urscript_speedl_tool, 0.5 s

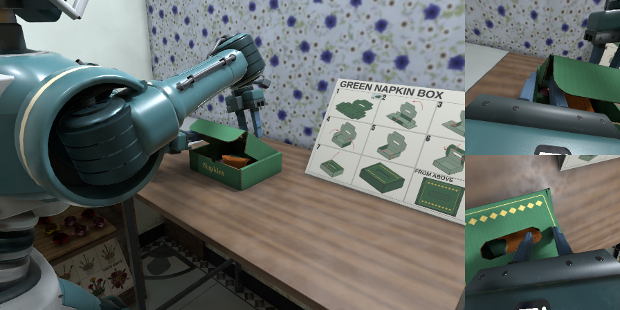R 53 295 908, 21 96 -20, 69 -29 -67, 40. L -104 314 967, 70 15 70, 71 2 -71, 26. Base. Camera 421, 0 37 93, 100 1 0

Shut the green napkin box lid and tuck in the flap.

speedl(in_tool([-0.006, 0.000, 0.000, 0.00, 0.00, 0.00]), a=5) # right
rq_move(162) # right
speedl(in_tool([-0.011, 0.089, -0.130, 0.02, -0.21, -0.04]), a=5) # left
rq_move(255) # left
set_base([0.000, 0.000, 0.000])
